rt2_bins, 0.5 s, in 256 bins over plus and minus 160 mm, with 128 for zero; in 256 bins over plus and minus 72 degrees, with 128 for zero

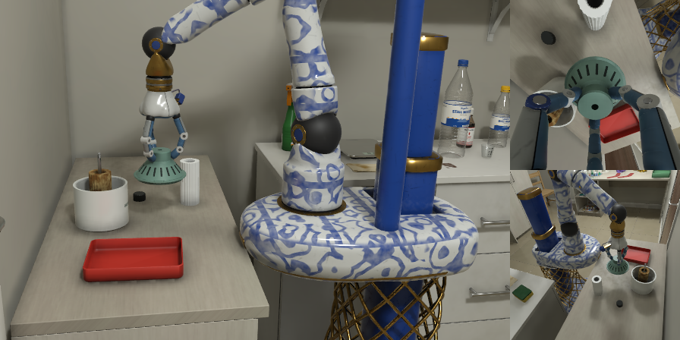R 401 -122 952, 1 0 -100, -43 90 -1, 46, tips 0 -31 146, 27 16 146, -27 15 146. Camera 434 1185 1310, -19 -94 -29, -98 19 3

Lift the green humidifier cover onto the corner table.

0 114 127 54 128 128 124 200 128 128 128 128 128 128 129 129 128
